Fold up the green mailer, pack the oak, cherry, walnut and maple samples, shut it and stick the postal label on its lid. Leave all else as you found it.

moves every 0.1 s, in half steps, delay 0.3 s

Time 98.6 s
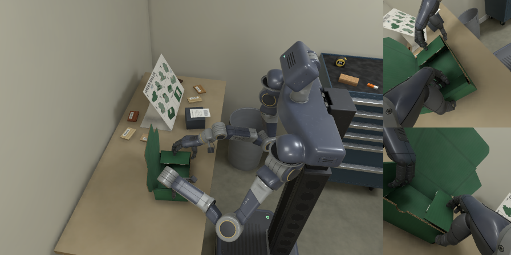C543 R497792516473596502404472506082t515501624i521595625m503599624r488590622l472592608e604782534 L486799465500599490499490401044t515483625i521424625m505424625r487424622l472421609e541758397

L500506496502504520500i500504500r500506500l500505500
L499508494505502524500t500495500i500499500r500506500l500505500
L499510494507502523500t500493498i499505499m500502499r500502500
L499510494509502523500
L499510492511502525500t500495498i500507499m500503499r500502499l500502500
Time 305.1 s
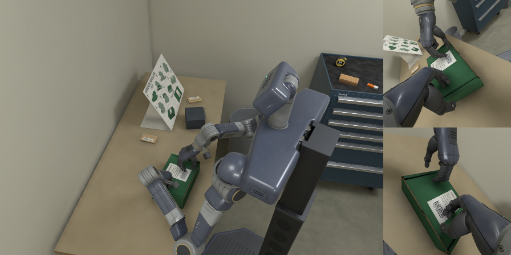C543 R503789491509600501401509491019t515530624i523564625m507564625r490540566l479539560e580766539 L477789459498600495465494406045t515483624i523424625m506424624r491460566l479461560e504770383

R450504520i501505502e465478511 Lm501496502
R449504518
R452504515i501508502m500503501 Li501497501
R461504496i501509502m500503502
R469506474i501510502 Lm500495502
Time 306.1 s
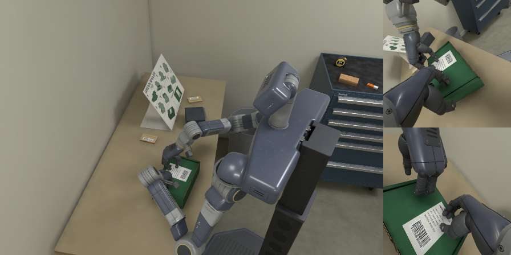C543 R484788492510600501401510492017t515530624i523562625m506562625r490540566l479539560e564759539 L477788459498600495466495406045t515483624i524424626m506424625r491460566l479461560e504770383

R548510481i501503501
R543510498i501500500m500498499
R537510514i500496500 Lm501494502
R527510527i499493499 Li501497500
R520510535i498492499 Li501497500
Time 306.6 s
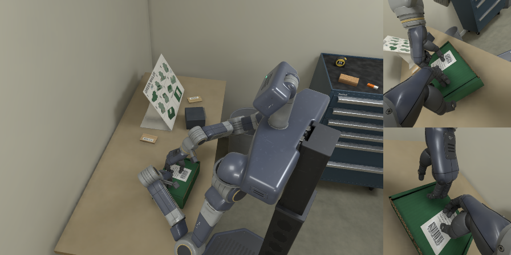C543 R490788485508600501401508492024t515530624i525572627m506566626r490540566l479539560e565761538 L477789459498600496465495406045t515483624i523423625m506423625r491460566l479461560e505770382

R512502527i498492499
R508494514
R505484506 Lm500494503
R504478505 L502512499
R503484503i500501500 Lm500493503
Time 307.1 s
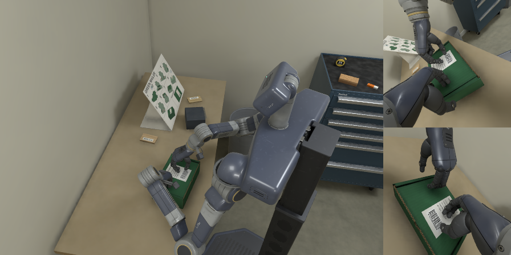C543 R495788490509600501401509491020t515530624i524565626m506564625r490540566l479539560e573764539 L477789459498600496466495406046t515483624i524423625m507423625r491460566l479461560e505770382

hold
Li500497501
R502500499
R503496503t500496500i500504500m500504500 L502510499t500505500i500493501m500488503
R513480514t500488500i500512500m500512500e504490514 L502500499t500513500i500483500m500477502e488492497
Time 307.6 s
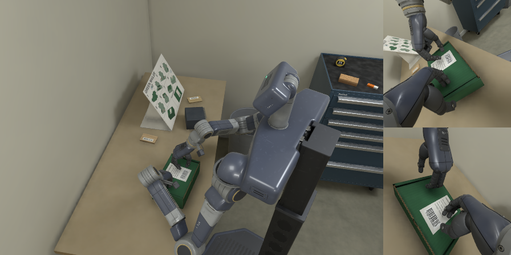C543 R496785491510599501401510491019t515530624i524564626m506564625r490540566l479539560e572762540 L477789459498600495465495406046t515483624i524422625m506423625r491460566l479461560e504770382

R522462530t500480500i500520500m500520500 L502488499t500521500i500474498m500466499
R531458539500496500500t500475500i500525500m500525500 L500472496t500524499i500475497m500456495
R536464545500490500500t500473500i500527500m500526500 L499460487t500518498i500489499m500477495
R538472546500484500500t501478499i500520499m500523500 L497458479t500509498i500496499m500500499
R538476546500482500500t500485498 L496464471m500512502
R539478548500482500500i500505498 L493470466i499500500m500511503
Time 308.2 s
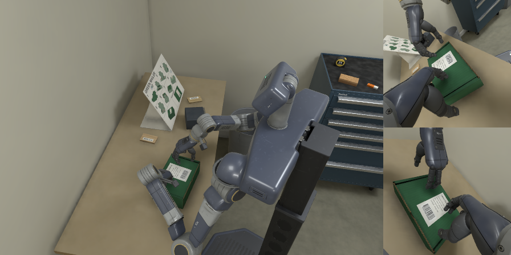C543 R500778497510599501401510490057t515511625i524583626m506583626r490540566l479539560e574760544 L476786458498600494465494406095t515503625i524397624m506390625r491460566l479461560e502768382

R539480548499482498500 L494476461i500500501
R537480549499480498500e544488520 L493478459e499482468
R534482546500482500500e540486517 L495478459m500501500e494470457
R524490529502490499500 L495480459e495466454
L494482461e496470458
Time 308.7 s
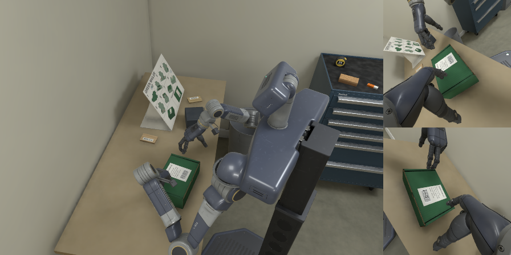C543 R510771510510600502404510474096t515488623i523601626m506606626r490540566l479539560e587759549 L474776450498600494465493406096t515512623i523393624m506393625r491460566l479461560e500765378

L496488476e498480475
hold
L502500499
hold
hold
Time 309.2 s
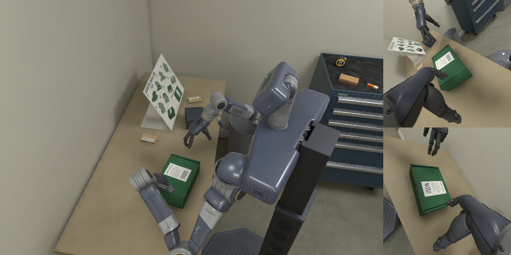C543 R515769517510599504406510466096t515488623i523601626m506606626r490540566l479539560e593758551 L473771441498600494465493406096t515512623i524396625m506394625r491460566l479461560e499758368

R502498499
hold
hold
hold
hold
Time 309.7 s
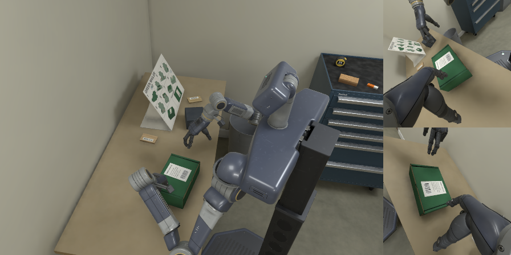C543 R515769517510599504406511466096t515488623i523601626m506606626r490540566l479539560e593757551 L473771441498600493465493406096t515512623i524396625m506394625r491460566l479461560e499758368

hold
hold
hold
hold
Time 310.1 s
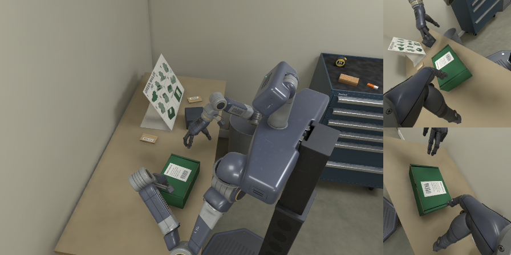C543 R515769517510599504406511466096t515488623i523601626m506606626r490540566l479539560e593757551 L473771441498600493465493406096t515512623i524396625m506394625r491460566l479461560e499758368

hold
hold
hold
hold
hold
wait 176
done
